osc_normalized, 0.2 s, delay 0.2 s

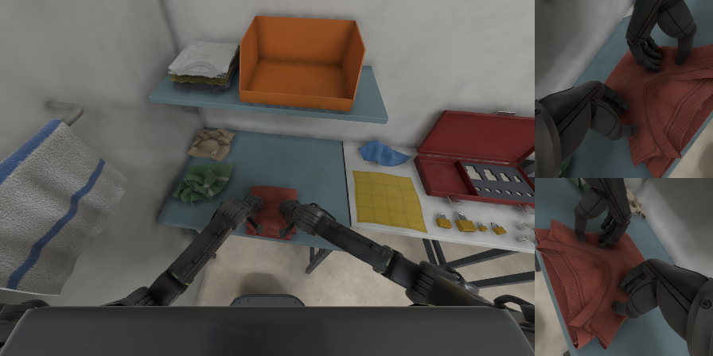R 423 -69 803, 0 0 -100, 93 37 0, 25, tips 13 22 104, 18 59 105, 3 59 105, -10 57 102, -23 59 92. L 438 42 803, 1 1 -100, -91 43 0, 26, tips 13 -20 104, 17 -59 106, 3 -59 105, -11 -59 102, -24 -61 92. Base. Head 0 54. Camera 125 0 1472, 58 0 -81, 0 -100 0

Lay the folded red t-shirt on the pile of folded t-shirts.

[0.000, 0.000, 0.000, 0.000, 0.000, 0.000, 0.76, -0.004, -0.038, 0.022, 0.000, 0.016, 0.009, 0.000, -0.008, 0.001, 0.000, -0.013, 0.000, -0.001, -0.011, 0.000, 0.000, 0.000, 0.000, 0.000, 0.000, 0.000, 0.33, -0.002, -0.019, -0.002, 0.000, 0.000, 0.000, 0.000, 0.010, 0.000, 0.003, 0.018, 0.000, 0.000, 0.019, 0.000, 0.000, 0.000, 0.000, 0.000, 0.000]
